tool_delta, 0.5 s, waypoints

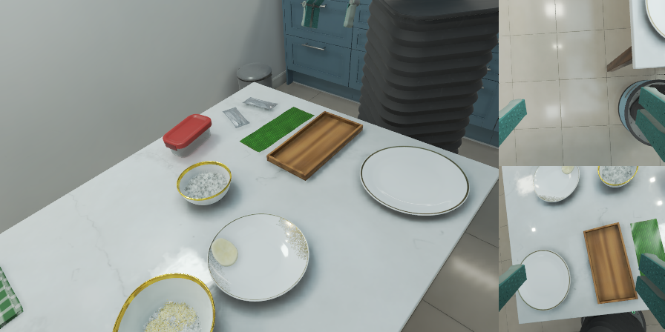R 150 311 837, -22 90 -39, -54 22 81, 120. L 753 453 609, -21 95 -22, -68 2 74, 120. Camera 1445, -8 65 75, 99 12 0

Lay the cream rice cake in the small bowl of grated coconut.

R544451517522496586500 L500500500
